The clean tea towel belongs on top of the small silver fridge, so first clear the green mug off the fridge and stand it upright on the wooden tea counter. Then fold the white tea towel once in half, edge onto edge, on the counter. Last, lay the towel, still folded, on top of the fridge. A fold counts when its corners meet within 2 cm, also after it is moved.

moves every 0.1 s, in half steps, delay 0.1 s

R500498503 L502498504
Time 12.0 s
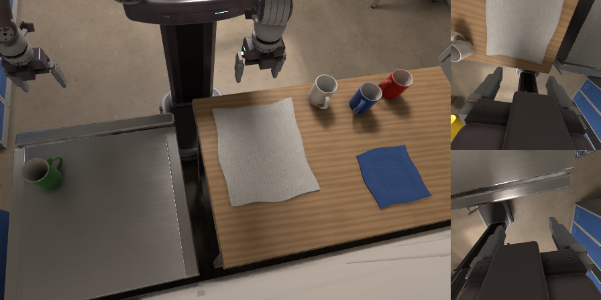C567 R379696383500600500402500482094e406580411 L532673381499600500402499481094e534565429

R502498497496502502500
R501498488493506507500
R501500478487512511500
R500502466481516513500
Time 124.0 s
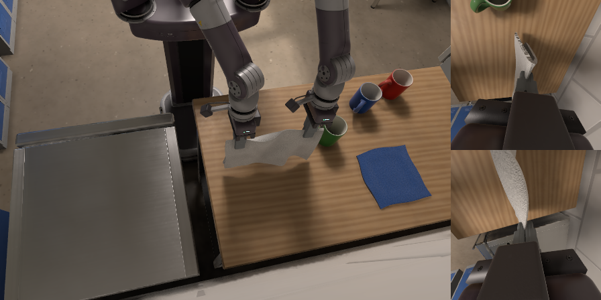C567 R522691336505597478518477404006e481604398 L570693345500597477512477403002e553596413

hold
hold
hold
hold
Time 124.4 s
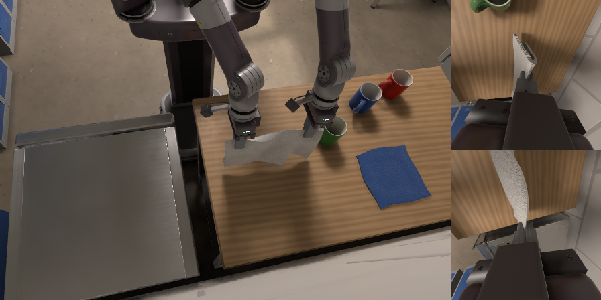C567 R522691336505597478518477404006e481604398 L570693345500597477512477403002e553596413

hold
hold
hold
hold
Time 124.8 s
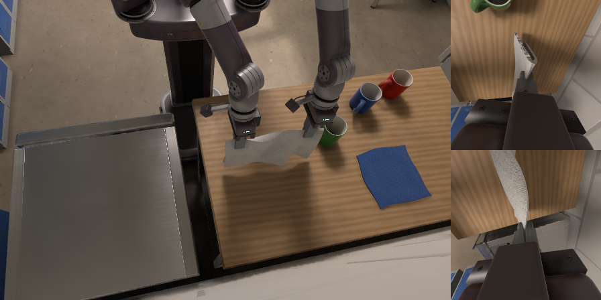C567 R522691336505597478518477404006e481604398 L570693345500597477512477403002e553596413

hold
R495510514498500499500 L498510513499502502500
R490524527 L497526528
R489538543 L493540541
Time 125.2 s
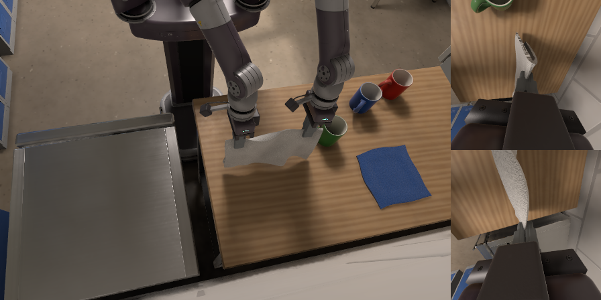C567 R521693338505597477518477404006e481604399 L570695347499597476511477403002e553596413

R486548554 L487550552
R487554557503500502500 L487556557503500500500
R487558557506500502500 L487558557506500502500
R487560557507500500500 L485560556508500503500
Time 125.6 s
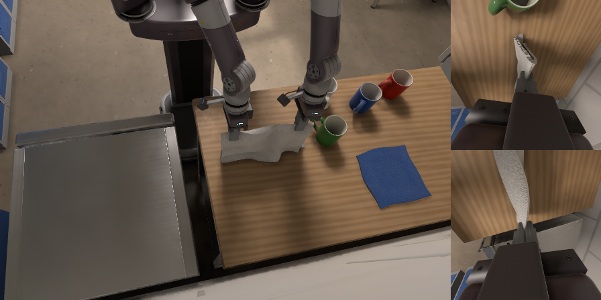C567 R519705349504598478518478404006e482603401 L569707358499597478511478403002e554596414

R487560557509500501500 L486562554509500501500
R487560557509500501500 L488560555507500500500
R487558557509500501500 L488558555507500500500
R488552555509500501500 L486552554509500501500
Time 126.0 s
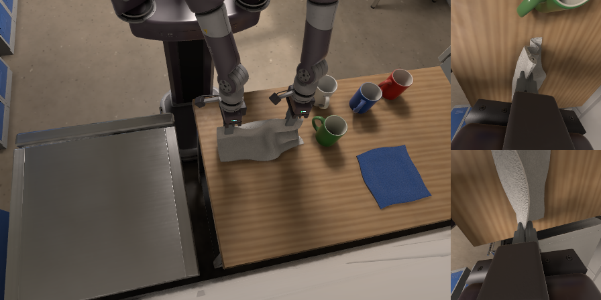C567 R517718361503599484519484403006e486606401 L566720370498599484511484402002e556600411

R487548552509500501500 L487548552510500503500
R486542547509500501500 L488542548509500501500
R489536543512500501500 L489536543509500501500
R489530543512500501500 L490532542510500503500
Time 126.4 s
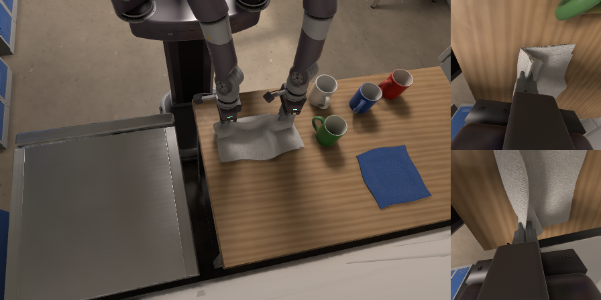C567 R515730373501600493519492402006e490612401 L564732382496600492511492401002e559608407

R490528542509500501500 L490530542510500503500
R492524536509500501500 L491526537509500501500
R492520529507500500500 L494522530506500502500
R496510517504500501500 L494510518
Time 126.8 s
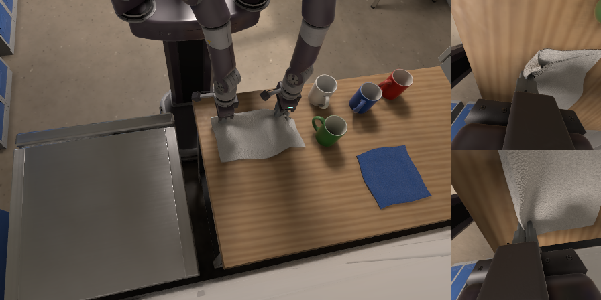C567 R513735380501600498519498402006e492615401 L563737389495600498511498401003e560611406

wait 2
R497498500
hold
L499500502
hold
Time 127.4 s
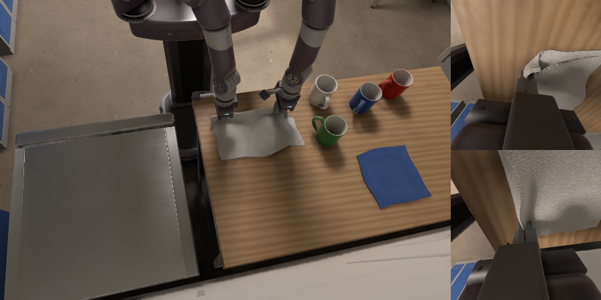C567 R513736381500600500519500402006e492616401 L563738390495600499511499401003e560612406

R498490496 L498490496
R500474486496498499500 L499476484497500498500
R504460473491498499500 L501462474492498497500
R504450466490500497500 L504450466490498497500
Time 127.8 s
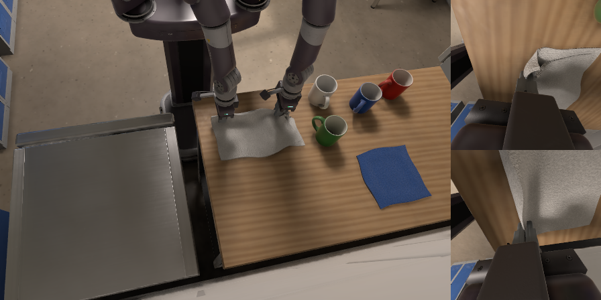C567 R514733378501600497520497402006e491614401 L563735388495600497512497401002e560610406

R506444460490500497500 L505442462488500499500
R508442454487500498500 L507440456487500498500
R510440448487500498500 L509440450488500496500
R511438444487500498500 L511438444488500496500
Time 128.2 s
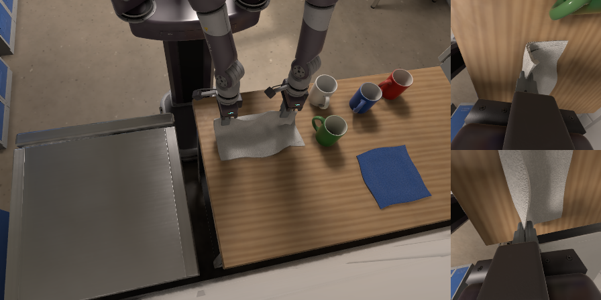C567 R516719367503599487519487403006e486605403 L565721377497599486512487402002e556600412

R511436439487500498500 L511436439488500496500
R510438438487500498500 L511434439487500498500
R511438437487500498500 L511436439487500498500
R511438437487500498500 L512438438487500498500
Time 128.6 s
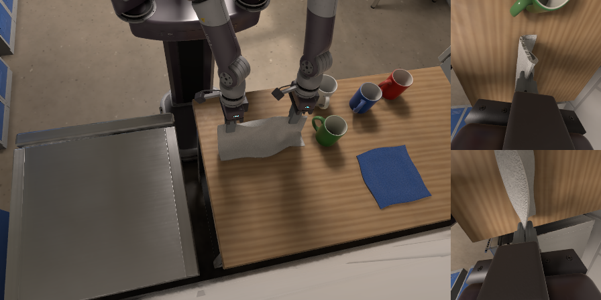C567 R518705353504597478519478404006e482601404 L568707363499597477512477403002e554595415

R513444430485500497500 L511442432487500498500
R515454427485500497500 L513450426485500497500
R516462423485500497500 L514462422485500497500
R515470417483500496500 L514470419485500497500
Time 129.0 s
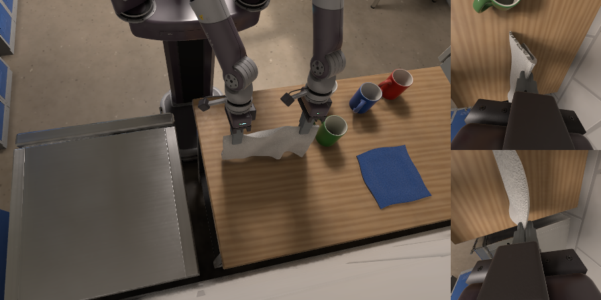C567 R521696339506595470519469407006e481602402 L571698349501595468511469406002e553594415

R513478426485500497500 L512478428485500497500
R509486445488500496500 L509484445488500496500
R505490469 L505490469492500497500
R500494490496500499500 L500494490
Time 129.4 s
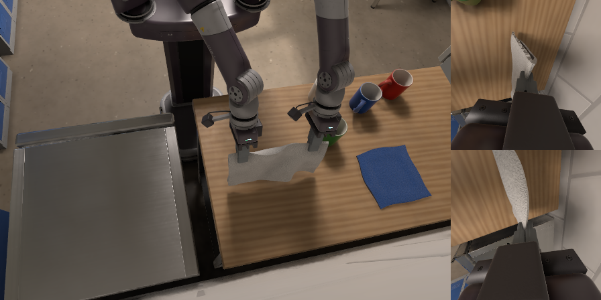C567 R524691325508592461518461410006e482607397 L573694334502592461511461409002e554598411

hold
hold
hold
R499500502
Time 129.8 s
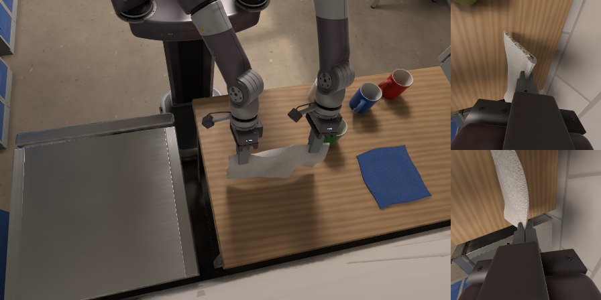C567 R524691324508591460518460410006e482607396 L573694333503592460510460409002e554599410

hold
R499500502 L499500502
L499500502
hold
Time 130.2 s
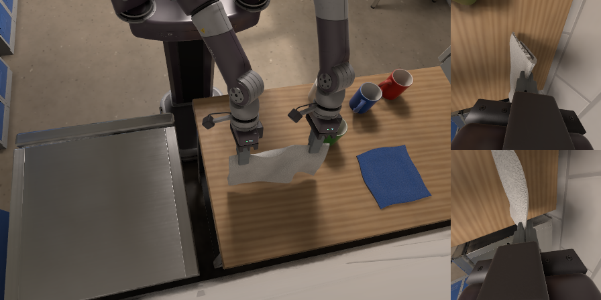C567 R524692324508592460518460410006e482608396 L573694333503592460510460409002e554599410

hold
hold
hold
hold
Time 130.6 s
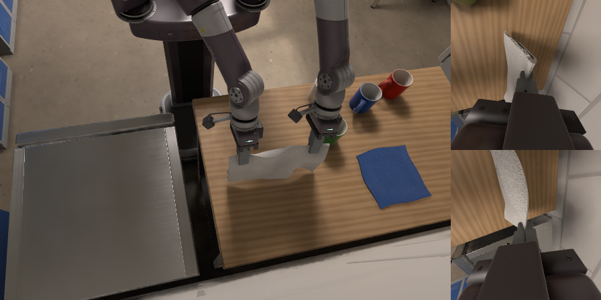C567 R524692324508592460518460410006e482608396 L573694333503592460510460409002e554599410

hold
hold
hold
hold
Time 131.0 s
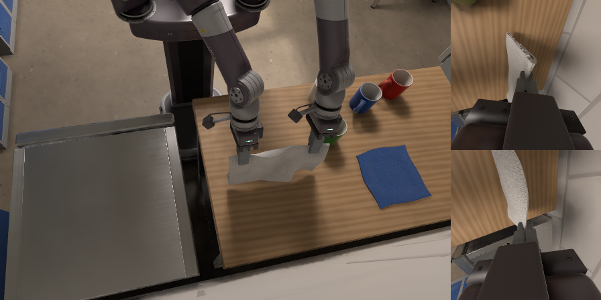C567 R524692324508592460518460410006e482608396 L573694333503592460510460409002e554599410

hold
hold
hold
hold
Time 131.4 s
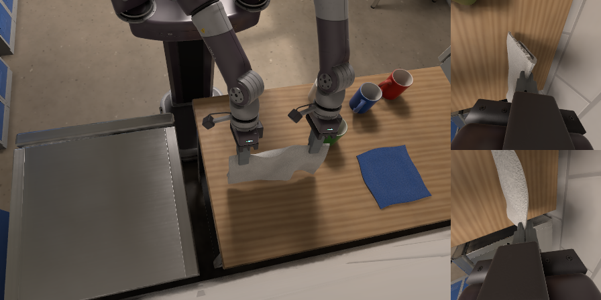C567 R524692324508592460518460410006e482608396 L573694333503592460510460409002e554599410

hold
hold
hold
hold
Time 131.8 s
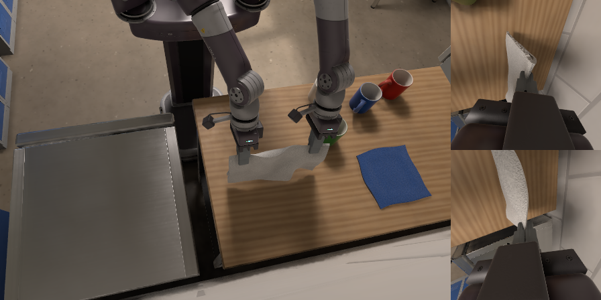C567 R524692324508592460518460410006e482608396 L573694333503592460510460409002e554599410

hold
hold
hold
hold
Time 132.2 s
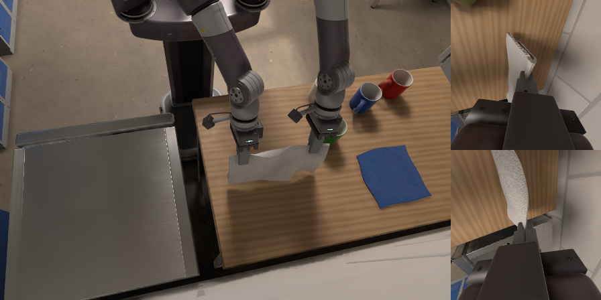C567 R524692324508592460518460410006e482608396 L573694333503592460510460409002e554599410

hold
hold
hold
hold
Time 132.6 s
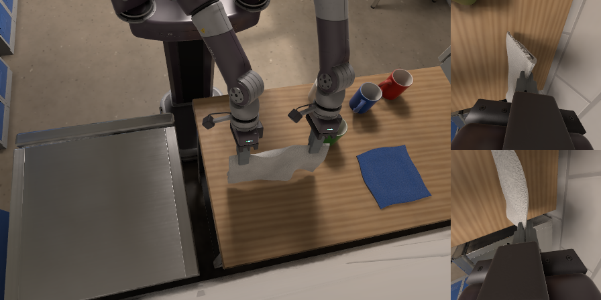C567 R524692324508592460518460410006e482608396 L573694333503592460510460409002e554599410

hold
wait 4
R490510515 L498508516
R482524529498502499500 L498520533497500500500
R483536542 L495534545
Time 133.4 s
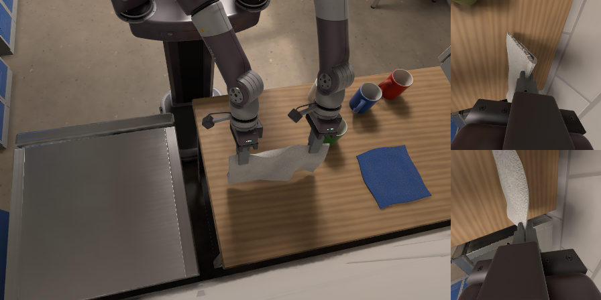C567 R524693325508592460518460410006e482607397 L574695334503592460510460409002e554599410

R486544551 L488544551499502502500
R486552554 L486552551
R488556555 L486556551
R488558555503500500500 L487558552
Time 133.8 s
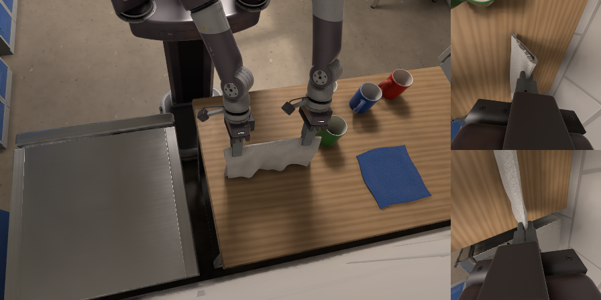C567 R521703335508591460517459410006e483606399 L572704345502591459510459409002e555599412

R487558557 L487558552
R487558557 L488558555
R487558557502500501500 L485560558502500501500
R486554554 L485558558
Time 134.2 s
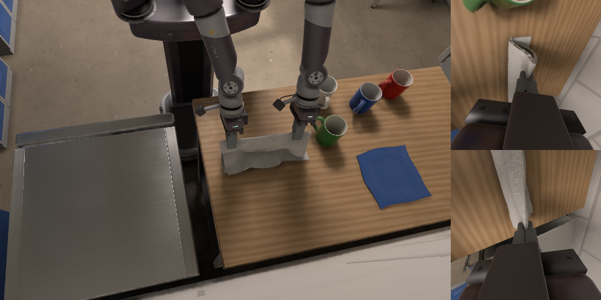C567 R518718348508592461517460410006e486610402 L570719357502591459510459409002e555609417

R487548552e509524511 L485554556e496530519
R487542550503500500500 L486546551503500500500
R486538547 L488540548
R488532545 L489532546
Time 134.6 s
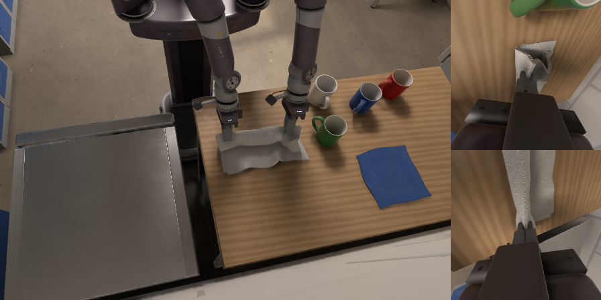C567 R517727358507592462517461410006e487614404 L568729367502592461511461409002e554614421

R489526543 L489528546502500501500
R489522539502500501500 L489524539
R492518531 L492520529
R494512515e502506504 L496510517501500498500e490518525
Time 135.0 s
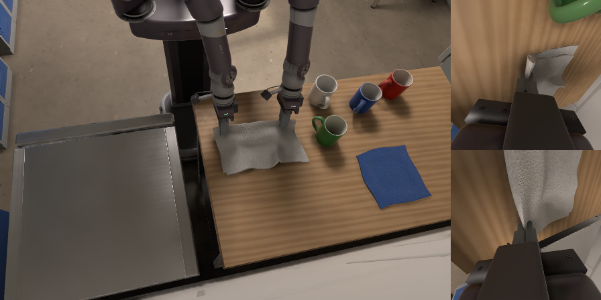C567 R515734368507592463517462409006e487620410 L566736377501592462511462408002e553621428

R497502505501500498500
hold
hold
hold
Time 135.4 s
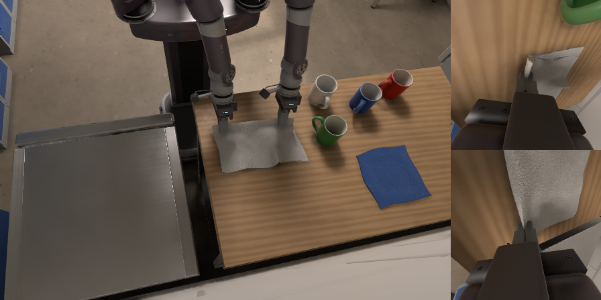C567 R514735369507593463517462409006e487620410 L566737379502592462510462408002e551622430

hold
R500482490 L500482493
R502464480 L501464481
R504454471499500502500 L504452471
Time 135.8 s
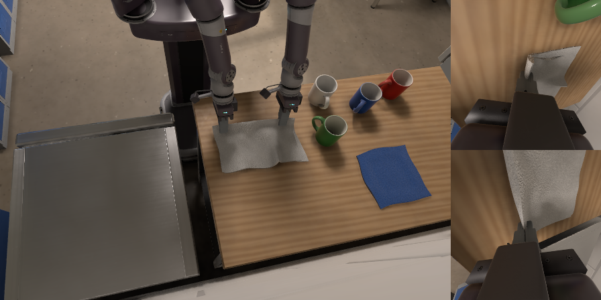C567 R515733367507593463517462409006e487618409 L566735377502592462511462408002e552621430

R506446465 L506446465
R507440459 L506440460501500498500
R508438454498500499500 L507438456
R508438451 L508438451501498496500
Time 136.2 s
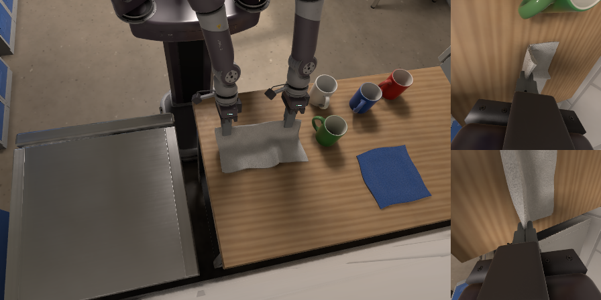C567 R516721359507593463518462409006e487609406 L568723369503593463510462408002e553610423

R509438450 L509438450499496494500
R509448457 L507446456499498494500
R506462467 L506458467499498494500
R505468476 L505464472
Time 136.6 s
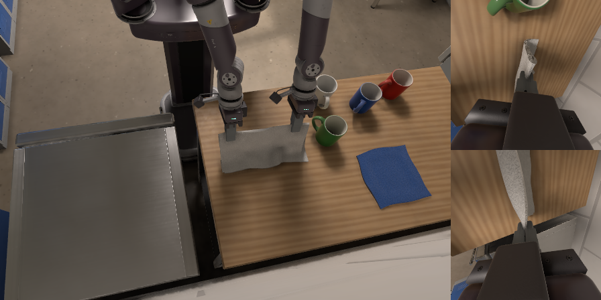C567 R518709349507593463517462409006e484603404 L569712359506593463511463408002e554599415

R503468478497500500500 L506466475500500497500
R503468475 L506466475501498496500
R506464465498500499500 L507460466500496493500
R507458456498500499500 L511454457500496490500
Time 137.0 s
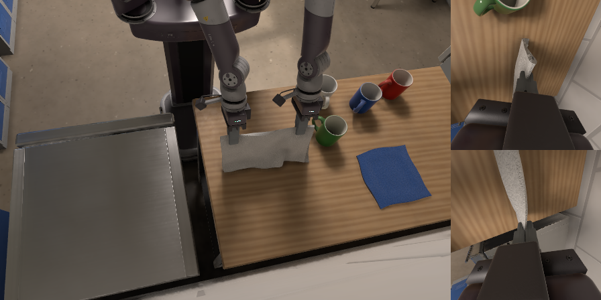C567 R519703343507592462518462409006e482602403 L570705353509592462510462408002e553595414

R508458447497500500500 L513452448501496488500
R512458435496500499500 L514452436499494487500
R510464434 L514460436498492486500
R508474447496500499500 L511472447499494487500
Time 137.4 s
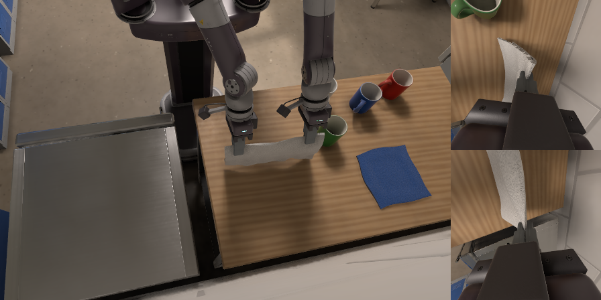C567 R522694330507592461518461410006e481604400 L573696340517591463510461409002e550596413

R504484466 L506482467500496490500
L501490488
R499496502498500499500
hold
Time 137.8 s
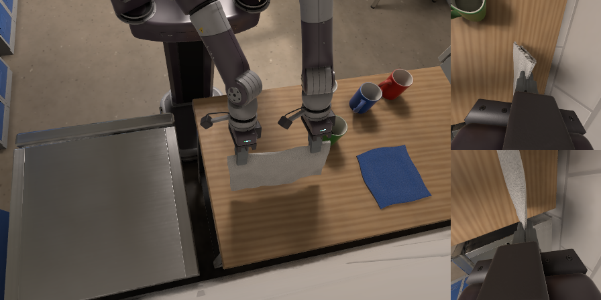C567 R523691324507591460518459410006e482607397 L574693334523590464511461409002e548598410

hold
hold
hold
hold
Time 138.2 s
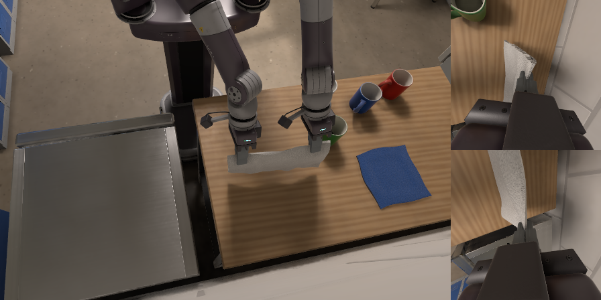C567 R523691324508591460517459410006e482607397 L574693334523590463510460409002e548598410

hold
hold
hold
hold
